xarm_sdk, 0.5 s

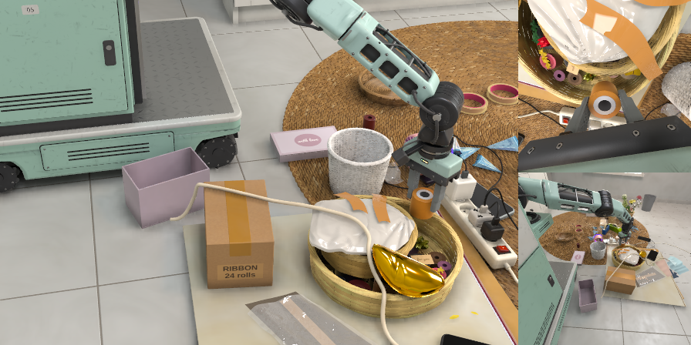R 622 -648 140, 0 0 -100, -49 87 0, 49. Camera 6 -1734 1072, 19 79 -59, 97 -22 2
arm.set_servo_cartesian([622.1, -648.4, 139.9, 179.8, -0.1, -150.6])
arm.set_gripper_position(376)

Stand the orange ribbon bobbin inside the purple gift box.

arm.set_servo_cartesian([622.5, -647.9, 180.7, 179.8, -0.1, -150.6])
arm.set_gripper_position(277)
